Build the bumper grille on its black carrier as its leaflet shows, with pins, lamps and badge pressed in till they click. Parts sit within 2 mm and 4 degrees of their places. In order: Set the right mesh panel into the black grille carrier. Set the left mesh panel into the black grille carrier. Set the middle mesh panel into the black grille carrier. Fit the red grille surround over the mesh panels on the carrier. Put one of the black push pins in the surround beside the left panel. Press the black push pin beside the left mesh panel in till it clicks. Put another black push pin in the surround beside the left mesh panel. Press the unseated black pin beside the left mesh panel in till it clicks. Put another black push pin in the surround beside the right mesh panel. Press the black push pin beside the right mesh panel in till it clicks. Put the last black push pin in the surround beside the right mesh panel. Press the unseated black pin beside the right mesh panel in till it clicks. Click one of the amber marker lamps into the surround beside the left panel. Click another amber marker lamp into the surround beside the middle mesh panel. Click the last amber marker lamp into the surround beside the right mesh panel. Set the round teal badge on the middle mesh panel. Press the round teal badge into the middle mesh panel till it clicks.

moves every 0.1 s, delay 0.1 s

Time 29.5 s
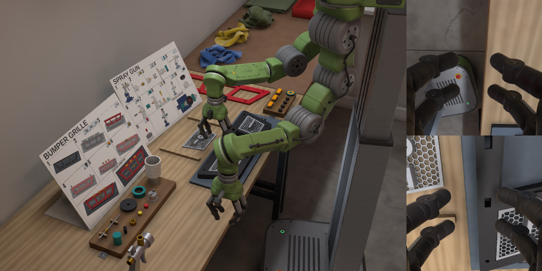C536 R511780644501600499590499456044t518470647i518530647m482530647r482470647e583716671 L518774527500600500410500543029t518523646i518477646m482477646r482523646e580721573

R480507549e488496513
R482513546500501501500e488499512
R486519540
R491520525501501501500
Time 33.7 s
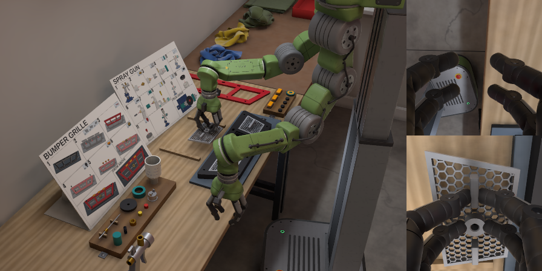C536 R509787665499600500589501455001t518492646i518509646m482516646r482484646e585718678 L518774527500600500410500543029t518523646i518477646m482477646r482523646e580722573

R548494479500498499500
R547497480
R542501481
R535504485500499499500
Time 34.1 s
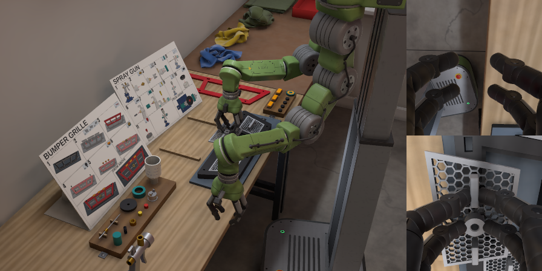C536 R529783656499600500590501457001t518492646i518509646m482516646r482484646e603720679 L519774527500600500410500543029t518523646i518477646m482477646r482523646e580722573

R523508491
R511511496
R504509499499500499500
hold
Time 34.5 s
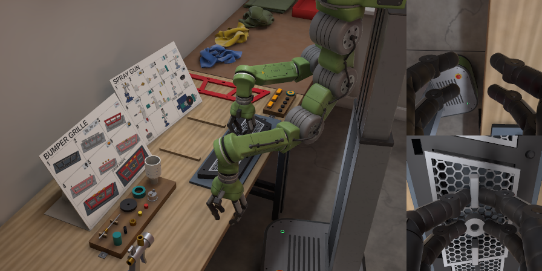C536 R539786651499600501590501457001t518492646i518509646m482516646r482484646e610721681 L519774527500600500410500543029t518523646i518477646m482477646r482523646e580722573

hold
hold
R501501501500499500500
R501503501500498500500
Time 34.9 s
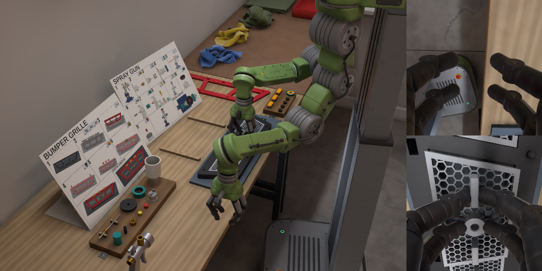C536 R539787651500600500590500457001t518492646i518509646m482516646r482484646e610721681 L518774527500600500410500543029t518523646i518477646m482477646r482523646e580722573

R500504501
R500503501
R501502501
hold
